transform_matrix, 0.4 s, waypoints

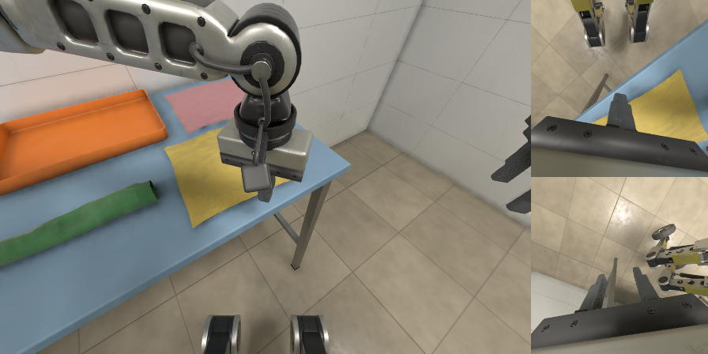R 300 -356 112, 0 -1 -100, -95 31 0, 47. L 322 1 71, 0 0 -100, 31 95 0, 0. Base. Head 0 49. Camera 118 0 343, 66 0 -75, 0 -100 0
right matrix: -0.313 -0.950 0.002 0.300 -0.950 0.313 -0.009 -0.356 0.008 -0.005 -1.000 0.112; gripper: 0.047
left matrix: -0.949 0.314 -0.003 0.322 0.314 0.949 0.002 0.001 0.004 0.001 -1.000 0.071; gripper: 0.000
base: 0.000 0.000 0.000
head: 0.000 0.849

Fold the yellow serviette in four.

right matrix: -0.313 -0.950 0.004 0.299 -0.950 0.313 -0.009 -0.356 0.007 -0.006 -1.000 0.112
left matrix: -0.949 0.314 -0.003 0.322 0.314 0.949 0.003 0.000 0.004 0.002 -1.000 0.071; gripper: 0.004
base: 0.000 0.000 0.213
head: -0.001 0.850
